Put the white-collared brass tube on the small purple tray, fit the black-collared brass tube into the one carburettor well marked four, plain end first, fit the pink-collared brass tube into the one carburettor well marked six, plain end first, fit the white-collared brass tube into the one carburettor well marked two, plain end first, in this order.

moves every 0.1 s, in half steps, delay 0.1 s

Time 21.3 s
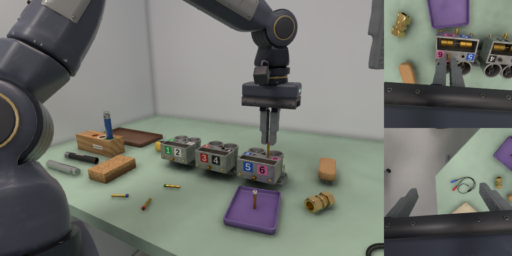C516 R546504293500600500474500596110e495440234 L541548383500600500417500556006e473453368

L500508498
L500518498
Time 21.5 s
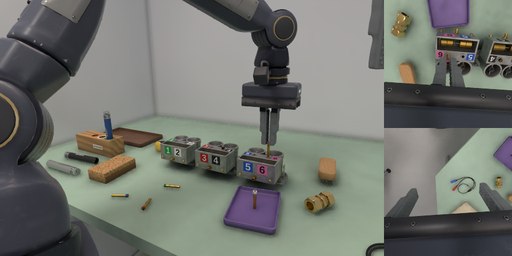C516 R546504293500600500474500596110e495440234 L541549383500600500417500556006e473453368

L498524500
L498526500
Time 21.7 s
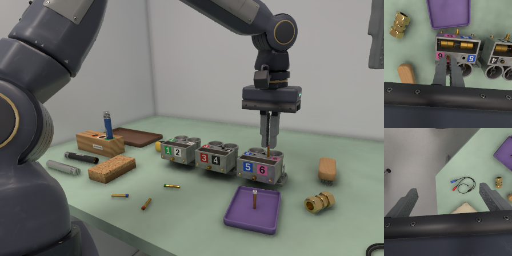C516 R546504293500600500474500596110e495440234 L541551383500600500417500556006e474454368

L498524498
L498518498
